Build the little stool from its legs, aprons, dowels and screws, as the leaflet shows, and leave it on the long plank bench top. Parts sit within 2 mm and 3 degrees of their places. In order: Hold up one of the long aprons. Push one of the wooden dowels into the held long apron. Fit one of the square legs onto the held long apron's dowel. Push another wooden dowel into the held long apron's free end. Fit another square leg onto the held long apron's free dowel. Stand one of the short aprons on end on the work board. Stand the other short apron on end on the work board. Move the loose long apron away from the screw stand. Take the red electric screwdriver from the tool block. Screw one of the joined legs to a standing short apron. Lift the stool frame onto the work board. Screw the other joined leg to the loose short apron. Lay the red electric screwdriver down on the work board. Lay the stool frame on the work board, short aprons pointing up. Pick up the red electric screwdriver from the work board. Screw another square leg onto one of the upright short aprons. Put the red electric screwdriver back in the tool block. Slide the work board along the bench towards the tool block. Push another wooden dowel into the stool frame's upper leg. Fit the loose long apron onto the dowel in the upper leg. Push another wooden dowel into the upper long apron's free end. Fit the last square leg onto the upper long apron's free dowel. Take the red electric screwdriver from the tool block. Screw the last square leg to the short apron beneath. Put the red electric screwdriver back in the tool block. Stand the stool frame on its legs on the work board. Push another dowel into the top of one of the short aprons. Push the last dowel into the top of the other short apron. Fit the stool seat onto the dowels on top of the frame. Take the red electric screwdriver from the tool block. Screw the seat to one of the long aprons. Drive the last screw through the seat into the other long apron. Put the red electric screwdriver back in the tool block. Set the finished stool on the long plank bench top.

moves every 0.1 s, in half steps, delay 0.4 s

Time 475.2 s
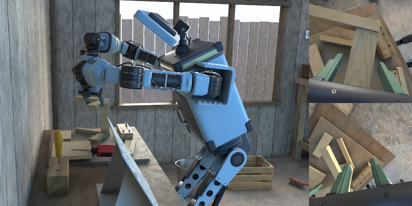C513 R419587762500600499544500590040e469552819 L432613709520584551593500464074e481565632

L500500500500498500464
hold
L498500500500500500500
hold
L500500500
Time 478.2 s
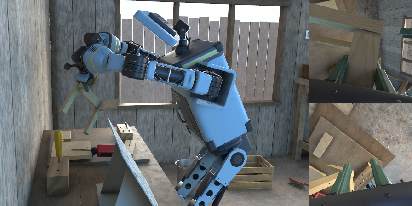C513 R419587762500600499544500590040e469552819 L424589708504572569525432569049e485554625

L494526497508460467500
L494526499510462466500
L496526499509462464500
L498526498509462464500
L496526499511462464500e500524486
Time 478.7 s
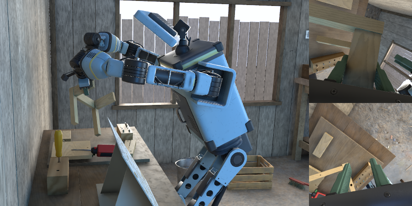C513 R419587762500600499544501590040e469551819 L420593707498568573476428566049e485558622

L496528499511462464500e500528486
L496528499511464464500
L496524499513464462500e502524488
L498526498513466462500e501530490
L496526501513466462500e505522489
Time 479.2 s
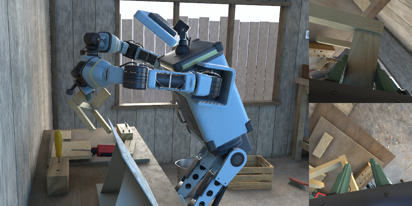C513 R419588762500600499544500590040e469552819 L419601706493563578433439543049e485563618

L496526501515466462500e503516492
L498530498515466462500e503526490
L496530499515468462500e505532489
L496538499515468462500e503532494
L496550499513470464500e503540496
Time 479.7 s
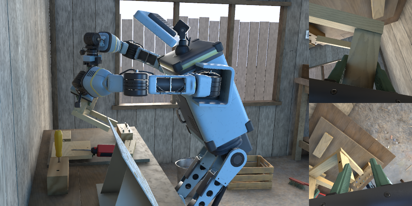C513 R419587762500600499544501590040e469552819 L418608706487557581407465510049e486569615

L498558500509482477500e504550499
L500556500505494491500
L500534500
hold
hold
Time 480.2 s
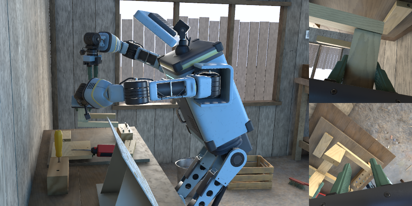C513 R419587762500600499544500590040e469552819 L416622706482552583402499479049e487580613

hold
hold
R491496477499490506496 L500524500
R484496456498478516500 L500550500
R481520446499464524500 L502556500
R479552450500456530500 L500540498502498500500
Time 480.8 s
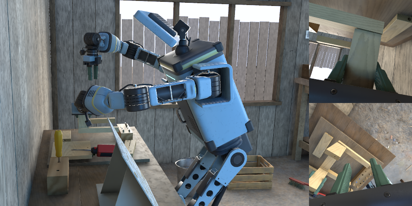C513 R419587762500600499544501590040e469552819 L416626706482552583402500479049e487583614

R481578460501452534500 L500530500
R483592466503452538500 L500524502502500500500
R486600470503454538500e505544520 L500512500
R486600470503454536500e504544518
R489586475502460530500e504540514
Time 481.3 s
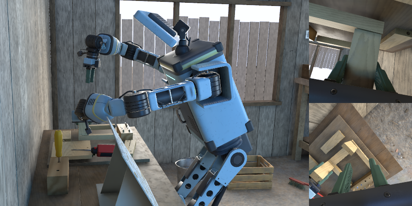C513 R415592752484599497521506598036e467553816 L416636706482552583402500478049e488590615

R493564481503470522500e504530512
R497534490502484512500
hold
R498502500
hold
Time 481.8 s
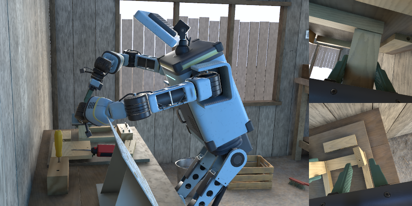C513 R411617744456589488478502597036e467565821 L416638706482552584402501478049e488592616

R500500500500500500500
hold
R494506501498500502500
R486520502
R480534501
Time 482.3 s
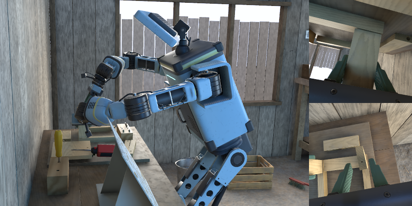C513 R411621743452587486471500596036e467567821 L416638706482551584402501478049e488592616

R477540497500498502500
R477540495
R477540493
R477538493498500500500
R481532494
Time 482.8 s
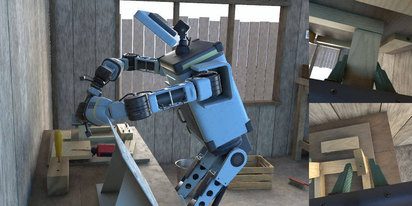C513 R408626743452586485471500596036e467569821 L416638706482551584402501478049e488592616

R490520497
R496508499
hold
hold
R500500500500500500471
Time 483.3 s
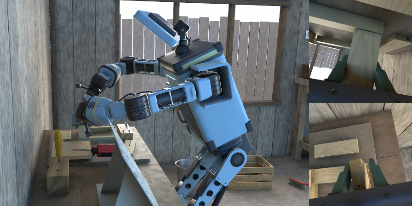C513 R402636741451586484470501595036e464574817 L416639706482551584402501478049e488592616

hold
hold
hold
hold
R498500500500500500500
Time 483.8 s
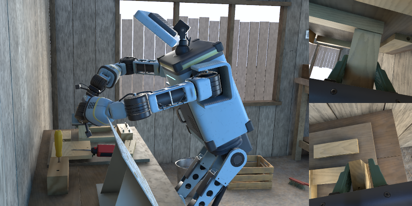C513 R402636741451586484470501595026e464574817 L416639706482551584402501478049e488592616

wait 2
R498500502500508500500
R499500504500516500500
R497500506500522502500
R495500507500526502500
R493500507
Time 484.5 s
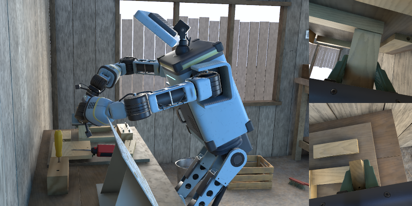C513 R402636741451586485470500595015e464574817 L416639706482551584402501478049e488592616

hold
hold
hold
hold
hold
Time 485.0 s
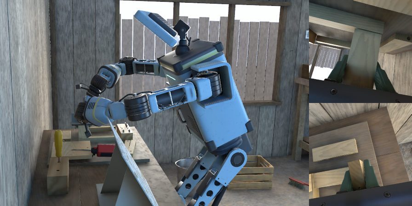C513 R403636741450586488478502598016e464574816 L416638706483551584402501480049e488593616

R493500505503504504500
R494500503503496504500
hold
R496500501502502502500
hold
R496500503
R496500503500506502500
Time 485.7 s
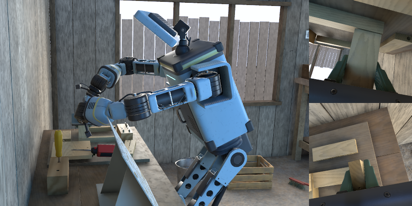C513 R402636742450586487475501597016e464575817 L416639706482551584402501479049e488592616

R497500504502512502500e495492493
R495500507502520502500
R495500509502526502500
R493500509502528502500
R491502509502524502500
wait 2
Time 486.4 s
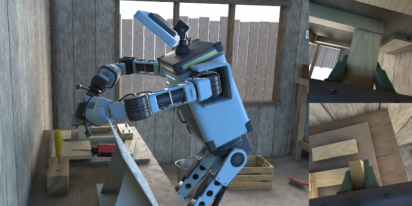C513 R402636742450586488478501597016e463574816 L416638706483551584402501479049e488593616

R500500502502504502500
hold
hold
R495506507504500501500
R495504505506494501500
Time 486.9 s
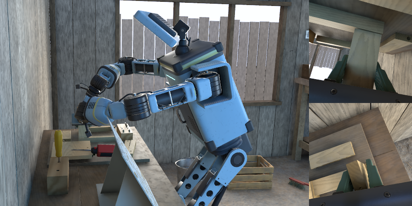C513 R402636743449586494489501599023e462574814 L416639706482551584402500478049e488592616

R496504503506492501500
R498502500504492501500
hold
R500502500502500500500
hold
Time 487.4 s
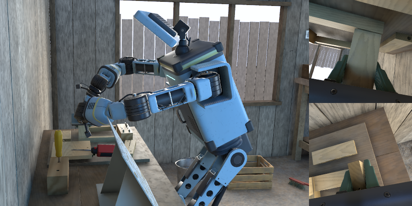C513 R402636742449586489481502598016e463574816 L416638706483551584402500480049e488593617

hold
hold
hold
hold
R500504502
hold
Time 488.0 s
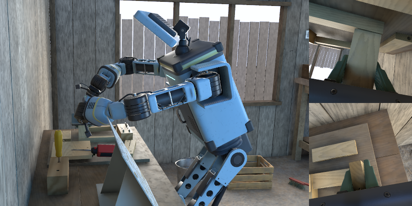C513 R402636742449585488477500597015e463574816 L416639706483551584402500480049e488593616

hold
R502504500502500500500 L500504500500498500500
R502504500502496500500 L500502500500500500520
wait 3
L499498496
L503486477
